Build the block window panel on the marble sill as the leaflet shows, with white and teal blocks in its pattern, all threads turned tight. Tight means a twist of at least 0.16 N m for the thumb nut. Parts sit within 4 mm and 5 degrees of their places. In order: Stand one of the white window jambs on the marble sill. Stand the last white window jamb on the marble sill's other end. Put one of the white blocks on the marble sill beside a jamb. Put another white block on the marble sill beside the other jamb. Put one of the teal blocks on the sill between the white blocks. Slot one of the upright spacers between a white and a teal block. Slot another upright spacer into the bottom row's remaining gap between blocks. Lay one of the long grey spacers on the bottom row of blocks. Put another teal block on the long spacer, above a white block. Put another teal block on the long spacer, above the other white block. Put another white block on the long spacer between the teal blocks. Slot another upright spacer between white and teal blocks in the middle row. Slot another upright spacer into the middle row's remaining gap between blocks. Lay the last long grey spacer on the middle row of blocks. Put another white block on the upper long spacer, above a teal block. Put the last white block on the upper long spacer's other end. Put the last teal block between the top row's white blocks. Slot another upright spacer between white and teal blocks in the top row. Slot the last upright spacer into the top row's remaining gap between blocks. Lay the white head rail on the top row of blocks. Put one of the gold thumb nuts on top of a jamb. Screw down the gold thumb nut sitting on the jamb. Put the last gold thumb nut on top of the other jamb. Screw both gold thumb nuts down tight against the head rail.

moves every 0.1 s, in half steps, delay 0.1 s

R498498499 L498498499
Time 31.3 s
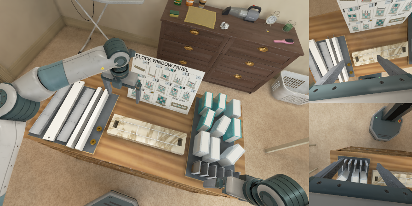C561 R579659243500600500405500531128e598576161 L477653340500600500595500469128e403605301

R498494499 L498494499
R498484499e500486506 L498484499e506488500
R498468499e500468506 L497468497e504472501
R497450497e500452506 L497452497e504456501
R497438497e497444505 L495438497e506446500
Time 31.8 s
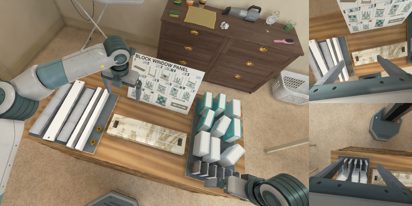C561 R579656243500600500405500531128e598575161 L477650340500600500595500469128e403603301

R497432497e497444505 L495434497e508444498
R498438499e498446507 L498438499e508446498
R498444499e498448507 L498444499e506450500
R498448499e500448508 L498448499e506452500
R498448499e500448508 L498448499e504452501
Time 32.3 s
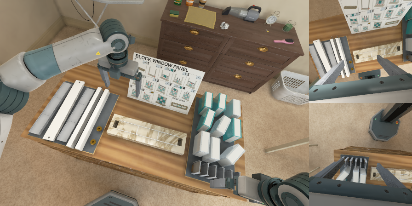C561 R579643243500600500405500531128e598563161 L477637340500600500595500469128e403590300

R498444499e500446508 L497446497e504450501
R498444499e500446508 L497446497e504450501
R498442499e498444507 L497442497e506448500
R496446499e498446507 L496446499e506450500
R496450499e500450508 L496450499e504454501
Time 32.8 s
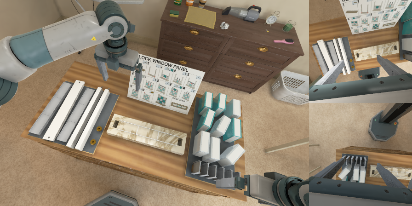C561 R579633243500600500405500531128e598551161 L477627339500600500595500469128e403579300

R497460497e503454510 L496462499e503460503
R497476497e503468510 L498476499e503474503
hold
hold
R498496499
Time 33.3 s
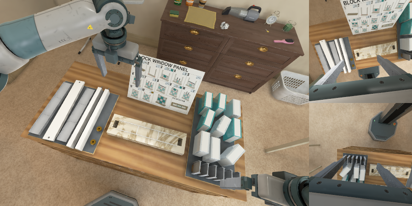C561 R579626243500600500405500531128e598543161 L477620340500600500595500469128e403571301

hold
hold
hold
B500504498
B502512492
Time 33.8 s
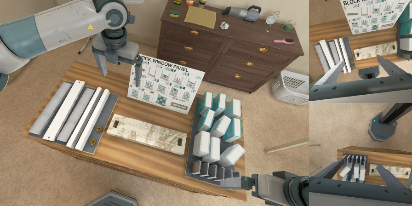C561 R579626243500600500405500531128e598543161 L477620340500600500595500469128e403571301

B503524484
B505536476
L488500502 B506547470
B508555464
B509562460
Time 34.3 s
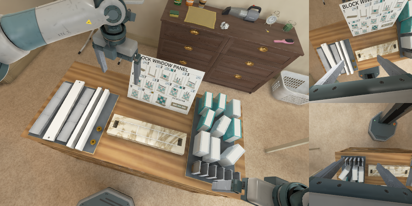C561 R570626240500600500408500538128e585542158 L475620344500600500592500462128e399571310

B511566457
B511568456
B511567455
B510565457
B510562459
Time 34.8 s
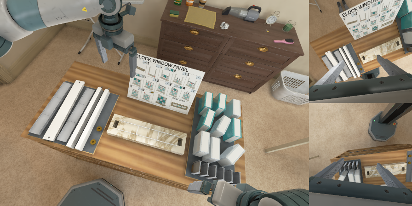C561 R550626237500600500415500552128e553543153 L473620355500600500585500448128e393571331

B508556464
B507548468
B505538475
B504527482
B502515490
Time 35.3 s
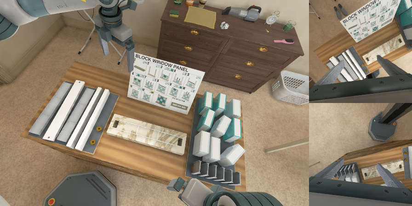C561 R534625237500600500421500562128e526543153 L472620363500600500579500438128e390571350

hold
hold
hold
hold
hold
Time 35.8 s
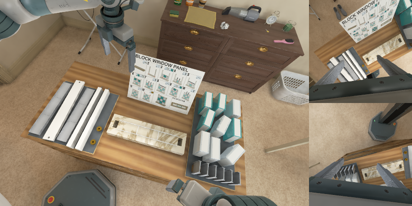C561 R534626236500600500422500563128e523543153 L473620363500600500578500437128e390571353

hold
hold
R499498496500502500500 L498498497
R502498493500504500500
R504498489503506500500
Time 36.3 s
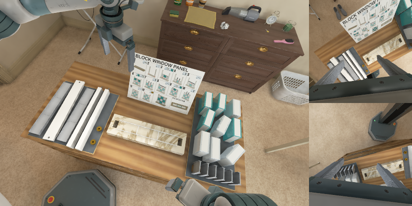C561 R534626236500600500422500563128e523543153 L472620363500600500578500437128e390571353

R507496487503510500500
R509496483504514502500
R513494480504516502500e498508481
R516496475504520502500e497510477
R519496473505522504500e495510474
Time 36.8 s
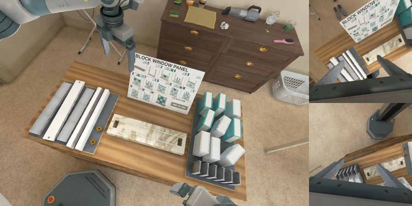C561 R537625233498600502428497570128e523545149 L472620363500600500578500437128e390571353

R521500469505526504500
R522500466506528505500
R524502462506532505500
R524506462507534510500e497530460
R524510459507536510500
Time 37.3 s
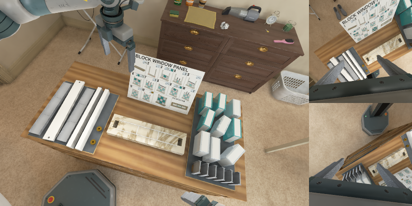C561 R542626226496600508445491583128e522550140 L473620363500600500578500437128e390571353

R522514460509536511500
R521516461509538511500
R519522463508538514500e499550460
R518526464508540517500
R514532466507540520500
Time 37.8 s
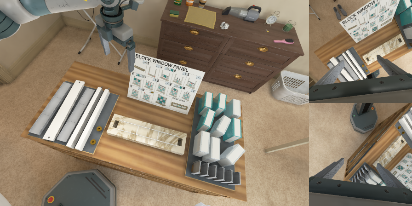C561 R548630218490598517471481594128e521560129 L473620363500600500578500437128e390571353

R512536473509540521500
R509540478509538521500e507574470
R505544486508538524500e511578479
R501550494507536525500e515582486
R497552502506534528500e517588492
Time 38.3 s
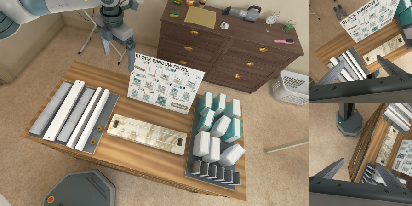C561 R551639213480594528504472596128e521575121 L473620363500600500578500437128e390571353

R494554512505532529500e521594501
R489554521503530530500e523598507
R484556532500528530500e529596521
R480554543499526531500e530594530
R477552553498522530500e533594540
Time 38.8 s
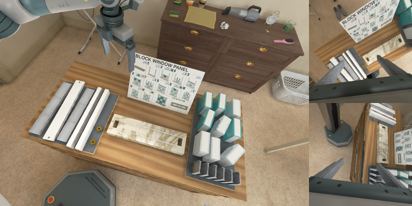C561 R549651217467587537532474591128e524592120 L473620363500600500578500437128e390571353

R474548561496520531500e535588549
R472542569495516529500e536582560
R469536574492514529500e536568566
R467532581490512526500e537558575
R463526586488510524500e537548580
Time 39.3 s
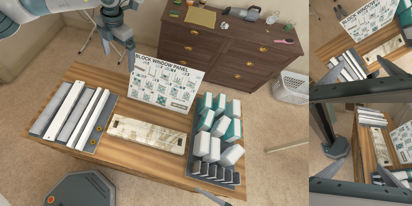C561 R544661231453579539549487586128e531610130 L473620363500600500578500437128e390571353

R462522588486508521500e537544590
R460514589485506519500e536532596
R460510586482506516500e534518597
R460504586480504513500e532506597
R461498583479504509500e530500601
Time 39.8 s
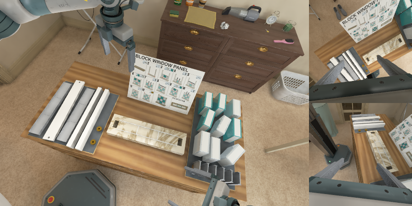C561 R537666250443575533555505584128e539618149 L473620363500600500578500437128e389571353

R461494581476504505500e527492603
R465490575477502503500e522484601
R468486570477502500500e521470603
R470482566478504497500e516466596
R475480562475504494500e512456594
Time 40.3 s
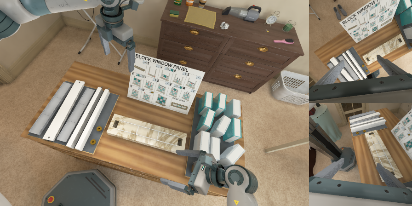C561 R529664267440578520556522580128e544615170 L473620363500600500578500437128e389571353

R477478555475504491500e508454592
R482476552476506488500e505446592
R487474545478506484500e502442582
R493474540479508483500e497442575
R501476534481508482500e494442565
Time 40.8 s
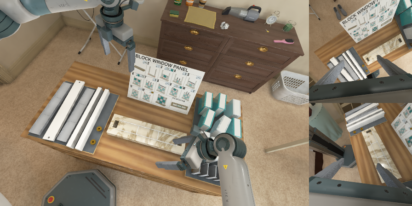C561 R526661278446584509560531574128e546604188 L473620363500600500578500437128e389571353

R509478528484508479500e492440559
R520480523486508475500e491442550
R531484517489506473500e490446543
R541486511491506472500e490448536
R554492504494504469500e490452523
